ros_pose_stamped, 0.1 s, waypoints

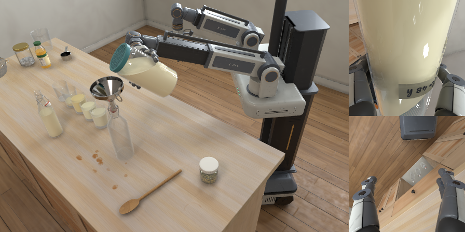R 442 -169 1055, 0 0 -100, 0 100 0, 126, tips 0 -75 146, 12 74 147, -12 74 147. L 583 437 1325, -25 97 -4, -67 -15 73, 106, tips 0 58 146, 12 -65 145, -12 -64 145. Camera 481 1356 1899, 1 -75 -66, -100 4 -7
right_pose: {position: {x: 0.4422, y: -0.1689, z: 1.0553}, orientation: {x: 0.000, y: -1.000, z: 0.001, w: 0.001}}
right_gripper: {position: 0.1261}
right_thumb: {thumb_x: 0.0000, thumb_y: -0.0749, thumb_z: 0.1456}
right_index: {index_x: 0.0115, index_y: 0.0736, index_z: 0.1467}
right_middle: {middle_x: -0.0115, middle_y: 0.0736, middle_z: 0.1467}
left_pose: {position: {x: 0.5827, y: 0.4372, z: 1.3250}, orientation: {x: -0.349, y: 0.629, z: 0.673, w: 0.171}}
left_gripper: {position: 0.1056}
left_thumb: {thumb_x: 0.0000, thumb_y: 0.0580, thumb_z: 0.1460}
left_index: {index_x: 0.0115, index_y: -0.0649, index_z: 0.1454}
left_middle: {middle_x: -0.0115, middle_y: -0.0645, middle_z: 0.1449}

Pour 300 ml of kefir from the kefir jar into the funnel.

right_pose: {position: {x: 0.4412, y: -0.1701, z: 1.0557}, orientation: {x: 0.000, y: -1.000, z: 0.000, w: 0.000}}
left_pose: {position: {x: 0.5893, y: 0.4387, z: 1.3298}, orientation: {x: -0.311, y: 0.651, z: 0.681, w: 0.126}}
left_gripper: {position: 0.0915}
left_thumb: {thumb_x: 0.0000, thumb_y: 0.0250, thumb_z: 0.1450}
left_index: {index_x: 0.0115, index_y: -0.0325, index_z: 0.1477}
left_middle: {middle_x: -0.0115, middle_y: -0.0302, middle_z: 0.1464}
